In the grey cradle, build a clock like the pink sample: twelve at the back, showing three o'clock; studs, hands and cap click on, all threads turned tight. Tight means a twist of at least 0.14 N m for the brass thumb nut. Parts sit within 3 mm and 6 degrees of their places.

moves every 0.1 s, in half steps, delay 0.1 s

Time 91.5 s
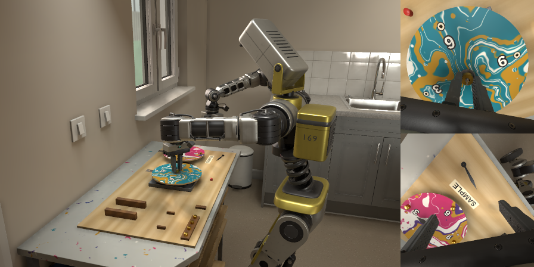C518 R514631642500600500572500430110e581555659 L475649577500600500415500447019e479580506

L499500498500606500500e500496500
L499500498500606500500
L500500500500606500500
L500500500500606500500e500496500
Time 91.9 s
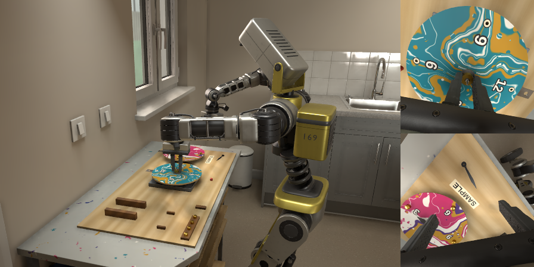C518 R514631642500600500572500430110e581555659 L475649577500600500403500524019e479579506

L500500500500606500500
L500500500500606500500
L500500500500606500500e499494498
L500500500500606500500
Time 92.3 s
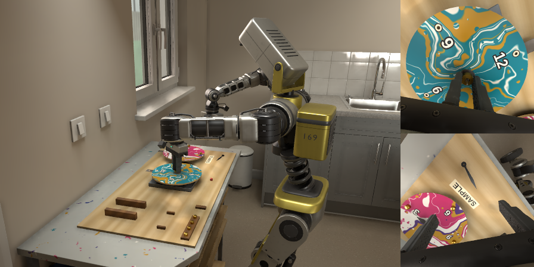C518 R514631642500600500572500430110e581555659 L475649577500600500450500587019e479579506

L500500500501606502500
L500500500500606500500
L498500501500606500500e500496500
L500500500500606500500
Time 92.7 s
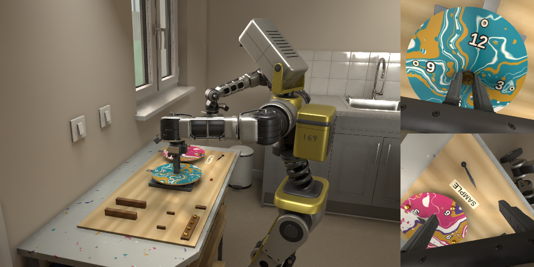C518 R514631642500600500572500431110e581555659 L475649577500600500528500596019e479579506

L500500500500604500500
L500500500500602500500e500496500
L500500500500588500500
L500500500500568500500
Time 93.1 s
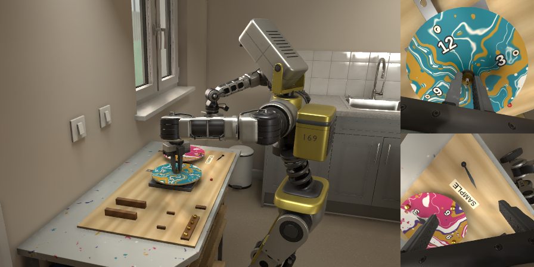C518 R514631642500600500572500431110e581555659 L475649577500600500588500548019e479578506

L500500500500538500500
hold
L500500500500502500500
hold
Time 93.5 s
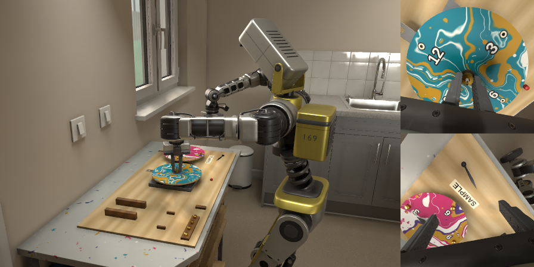C518 R514631642500600500572500430110e581555659 L475649577500600500598500518019e479578506

hold
L500500500500500500511
hold
hold
hold
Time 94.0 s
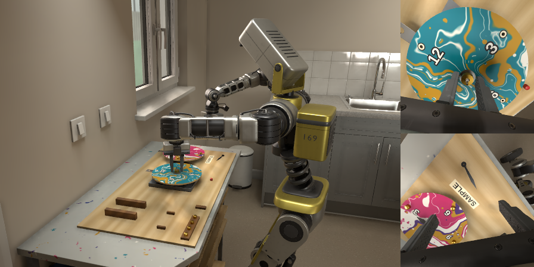C518 R514631642500600500572500430110e581555659 L475649577500600500599500517030e479578506

L500500500500494500500
L500500500500466500500
L500500500500434500500e500498500
L500500500500412500500
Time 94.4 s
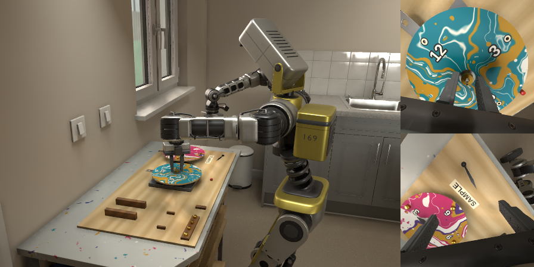C518 R514631642500600500572500431110e581555659 L475649577500600500594500535030e479579506

L500500500500400500500
L500502500500396500500e500500500
L498500501500396500500
L500498500500394500500
